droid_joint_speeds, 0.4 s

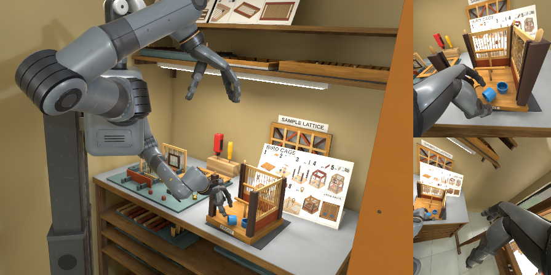R joints 99 138 -52 139 -58 82 -149, 301 -241 1441, 0 0 -100, 100 0 0, 96, tips 17 -13 122, 29 106 123, 6 107 125, -18 107 121. L joints 13 18 -69 97 -27 -96 140, 453 32 947, 41 -16 -90, -49 -87 -7, 29, tips 16 -15 123, 26 -78 125, 6 -44 75, -13 -41 66. Torso joints 857. Camera 94 -1092 1588, 22 93 -29, 98 -21 6

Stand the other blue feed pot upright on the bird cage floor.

[0.00, 0.00, -0.01, 0.01, 0.00, -0.01, 0.00, 0.00, 0.000, 0.000, 0.000, 0.000, 0.000, 0.000, 0.000, 0.000, 0.000, 0.000, 0.000, 0.000, -0.17, -0.32, 0.25, -0.31, -0.17, -0.11, 0.39, 0.70, 0.000, 0.000, 0.000, 0.000, 0.000, 0.000, 0.000, 0.000, 0.000, 0.000, 0.000, 0.000, 0.002]
